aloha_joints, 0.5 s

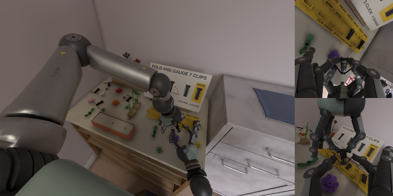R joints 37 38 -108 119 67 -14 86, 472 5 892, 84 54 5, 45 -76 47, 41, tips 0 -29 145, 23 99 133, 0 29 146, -23 99 133. L joints 104 30 -108 124 -60 -18 -55, 497 33 908, 36 -25 -90, 48 -77 41, 16, tips 0 19 144, 23 -79 145, 0 -15 146, -23 -77 145. Torso joints 686. Base. Head 23 44. Camera 130 32 1417, 66 28 -70, 39 -92 0
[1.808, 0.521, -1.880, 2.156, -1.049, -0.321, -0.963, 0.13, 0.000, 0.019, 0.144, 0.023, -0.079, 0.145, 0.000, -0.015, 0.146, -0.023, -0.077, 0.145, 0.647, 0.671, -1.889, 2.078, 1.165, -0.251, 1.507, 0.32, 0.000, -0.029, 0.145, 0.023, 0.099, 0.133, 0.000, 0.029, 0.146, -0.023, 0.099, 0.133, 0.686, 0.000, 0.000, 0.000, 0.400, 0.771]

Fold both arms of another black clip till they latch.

[1.808, 0.521, -1.880, 2.157, -1.048, -0.320, -0.963, 0.00, 0.000, -0.003, 0.134, 0.023, -0.078, 0.144, 0.000, 0.017, 0.128, -0.023, -0.076, 0.146, 0.656, 0.661, -1.877, 2.065, 1.152, -0.265, 1.519, 0.12, 0.000, -0.022, 0.143, 0.023, 0.098, 0.133, 0.000, 0.019, 0.145, -0.023, 0.098, 0.133, 0.686, 0.000, 0.000, 0.000, 0.400, 0.771]
